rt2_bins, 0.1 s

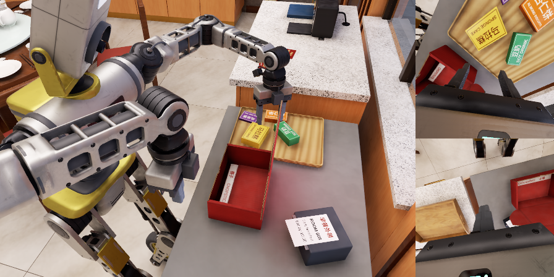R 347 -91 1112, 0 0 -100, -19 98 0, 0. L 381 408 941, 5 -11 -99, 74 68 -4, 65. Base. Camera 579 -376 1600, -36 64 -69, 89 46 -4

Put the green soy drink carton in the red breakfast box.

0 128 128 128 128 128 128 255 133 142 117 128 126 133 104 128 128 128
